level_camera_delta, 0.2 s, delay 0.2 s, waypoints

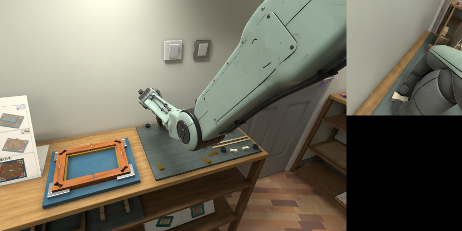R -20 553 826, -17 94 29, 86 0 51, 7, tips 19 37 149, 21 74 151, 8 53 90, -13 49 80. Base. Camera 588, 3 52 85, 100 -5 0

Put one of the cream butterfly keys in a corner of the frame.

R500500500500499500493t501506500i501491500m499500500r500500501 B500500500
